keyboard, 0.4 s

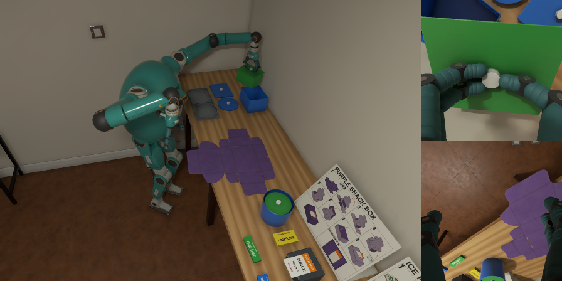R -125 939 993, 0 100 0, 35 0 94, 126, tips 0 -75 146, 12 74 147, -12 74 147. L 336 1021 1786, 1 100 -3, -74 3 67, 13, tips 0 17 129, 12 -13 131, -12 -14 131. Base. Camera 1241, 4 69 72, 100 -5 0

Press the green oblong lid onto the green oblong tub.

L> d17 r2 s55 e16 x13
